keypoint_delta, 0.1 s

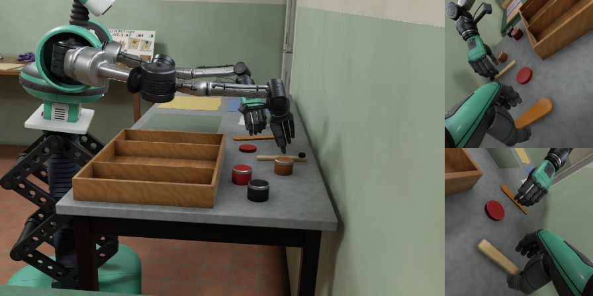R 202 435 1347, 29 96 0, 0 0 100, 47, tips 15 15 124, 21 78 125, 4 78 125, -12 79 122, -28 81 109. L 114 446 1566, 13 99 1, -19 2 98, 50, tips 15 -15 124, 21 -79 125, 4 -80 125, -12 -80 122, -27 -82 109. Base. Camera 1325, 1 32 95, 100 -3 0

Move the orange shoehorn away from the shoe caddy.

R500505499499499496500499505t499499500i500500500m500500500r500500500l500500500 L500505501501499504503498495t500500500i500500500m500500500r500500500l500500500 B500500500
